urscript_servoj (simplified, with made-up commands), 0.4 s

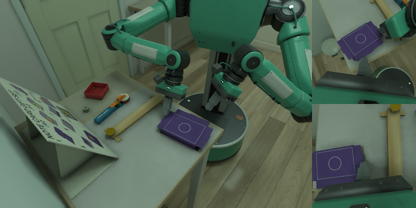R joints 80 26 -85 106 -123 90 82, 610 -50 42, 42 -2 -91, -5 -100 0, 0. L joints 45 28 -36 122 -127 101 10, 552 101 89, 38 -35 -86, -75 -65 -6, 0. Torso joints 518. Base. Camera 1088 212 598, -61 -39 -68, -50 86 -5
right: servoj([1.3989, 0.4482, -1.4829, 1.8507, -2.1471, 1.5675, 1.4333])
right: rq_move(255)
left: servoj([0.7875, 0.4956, -0.6370, 2.1364, -2.2192, 1.7596, 0.1803])
left: rq_move(255)
set_torso([0.518])
set_base([0.000, 0.000, 0.0000])

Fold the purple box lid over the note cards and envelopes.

right: servoj([1.3909, 0.4485, -1.4901, 1.8524, -2.1570, 1.5624, 1.4383])
right: rq_move(254)
left: servoj([1.0602, 0.5125, -0.9798, 2.0163, -2.1310, 1.8634, 0.9987])
set_base([0.000, 0.000, -0.0005])
